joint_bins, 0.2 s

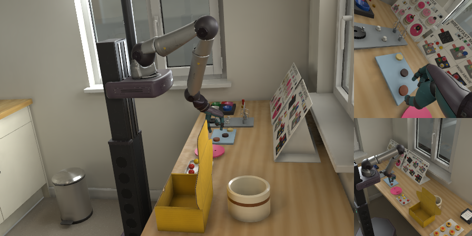R joints 15 72 18 130 -12 -49 -36, 357 105 75, 0 0 -100, 84 55 0, 28, tips 15 17 124, 15 77 125, 6 44 74, -10 40 66, -21 39 59. Torso joints 911. Base. Camera 692 -1524 719, -30 90 -32, 96 28 -10

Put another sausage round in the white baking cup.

127 144 124 117 123 124 128 74 128 128 128 128 128 128 128 128 128 128 128 128 128 128 128 128 128 128 128
